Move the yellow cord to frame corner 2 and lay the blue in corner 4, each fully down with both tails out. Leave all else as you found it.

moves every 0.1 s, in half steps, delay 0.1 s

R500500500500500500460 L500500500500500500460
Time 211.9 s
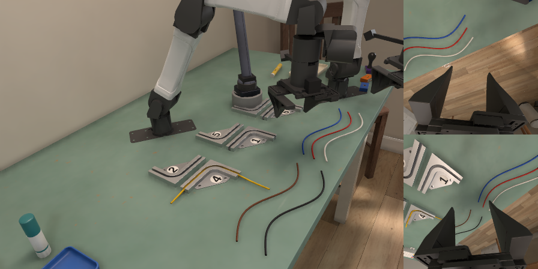C532 R544597425498600501596502529075 L613596446500600500596500527075

R493500496501502498460 L489500493500508500460
R484500490503506497460 L475502483499520502460
R468500479505512495478 L453504467499540502475
R451500467507520496500 L430504453501558504500
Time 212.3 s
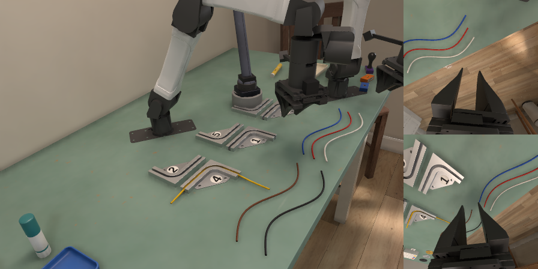C532 R542598424498600502596501527025 L610596444499600500598501520025

R436500459508524494500 L409506443501574504500
R427502454510528492500 L396508438500586506500
R421504453510528492500 L386512437500592508500
R418508452512530493500 L382514436499594510500
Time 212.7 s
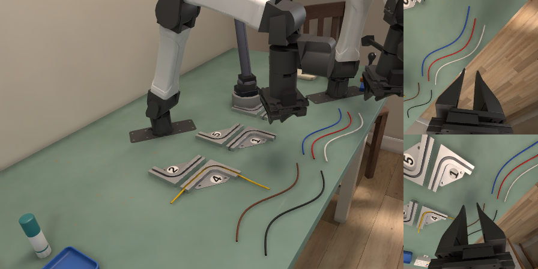C532 R532598417502600507599497512025 L595597434496600501597504477025

R416508451512530493500 L382516438499594510500
R414508451512530493500 L382516438499596510500
R412508450514532493500 L381516440499596512500
R410512450516532496500 L380516438496596514500
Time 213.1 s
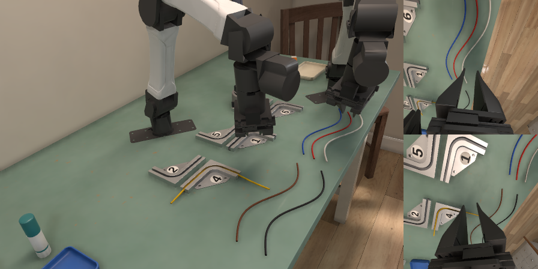C532 R517600408508599513600493493025 L575600422491600503570508429025

R410514450516532496500 L376518437496594515500
R414512449516530494500 L374520436494594517500
R415516447516532494500 L372524436491592520500
R411522446518532496500 L372526436486592523500
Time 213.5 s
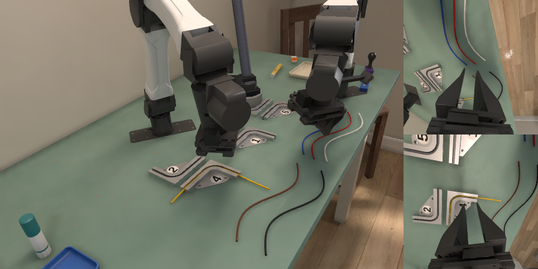C532 R503602398514597520596492474025 L554603411484599505520508402025

R411526444517532498500 L374528436483588527500
R415528445515530498500 L379528440480584528500
R420530448515528498500 L390528447480578530500
R423530453515526498500 L400530449478572529500
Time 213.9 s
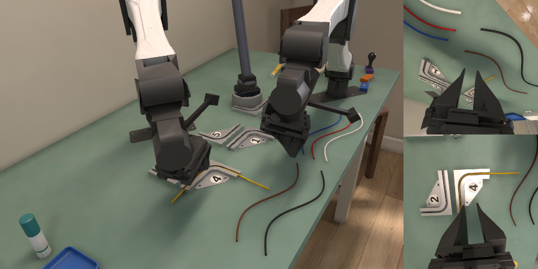C532 R488606389519595526589494456025 L533607399470595505469495405025

R432530460513522499500 L413526454478562527500
R443526466512518501500 L428524460479550524500
R461518475508512500500 L447516474485534517500
R477510486
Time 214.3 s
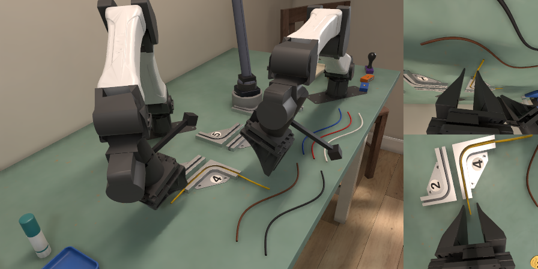C532 R477611382523593530583498444025 L518611390457590505440476423025

L486504496497508503500
hold
R498500499502500501495 L496504501502502501496
R499502502 L487506501501502502500
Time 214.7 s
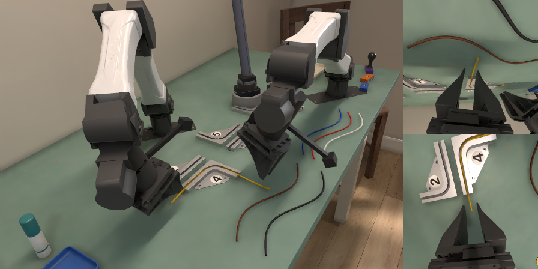C532 R475612381523592530582498443024 L517612389456589505437473427025

R500506506499496502500 L474506504501500504500
R499516512501494502500 L470510503498498506500
R498526514 L468512502
R499530512502496501500 L474520504501500504500
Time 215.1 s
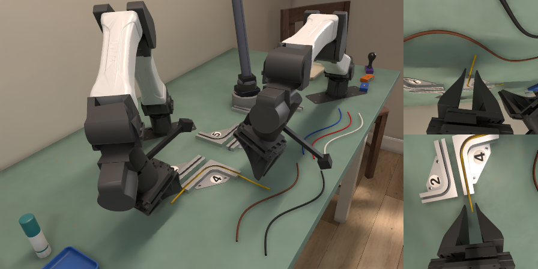C532 R475613382522592531583499444020 L513612389453588504438471427021

R500536506 L484524504504500501500
R503536505 L493526502
R501530504 L497526503
R499522504 L497524505
